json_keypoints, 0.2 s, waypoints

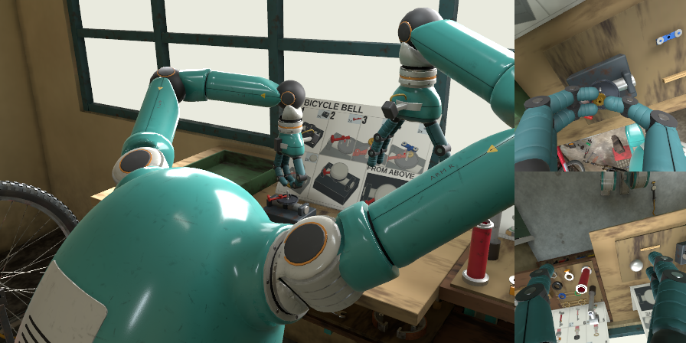R 404 -172 282, 0 0 -100, 0 100 0, 126, tips 0 -75 146, 12 74 147, -12 74 147. L 498 215 106, -1 0 -100, -27 -96 0, 6, tips 0 13 130, 12 -10 131, -12 -10 131. Base. Camera -365 -621 603, 63 70 -35, 74 -68 -3
{"right": {"points": [404.5, -172.5, 401.6, 404.4, -245.5, 281.6, 404.6, -99.4, 281.7], "thumb": [0.0, -74.9, 145.6], "index": [11.5, 73.6, 146.7], "middle": [-11.5, 73.6, 146.7]}, "left": {"points": [499.2, 215.2, 226.0, 494.9, 202.8, 106.0, 502.0, 228.1, 106.0], "thumb": [0.0, 13.2, 129.5], "index": [11.5, -10.1, 130.6], "middle": [-11.5, -10.3, 130.7]}, "base": [0.0, 0.0, 0.000]}

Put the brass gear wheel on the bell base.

{"right": {"points": [404.5, -172.2, 401.7, 404.4, -245.3, 281.7, 404.6, -99.2, 281.7]}, "left": {"points": [501.6, 228.5, 222.3, 497.3, 204.6, 104.4, 500.2, 224.2, 102.0], "thumb": [0.0, 10.3, 127.9], "index": [11.5, -8.7, 129.3], "middle": [-11.5, -7.6, 129.6]}, "base": [0.2, -0.2, 0.000]}
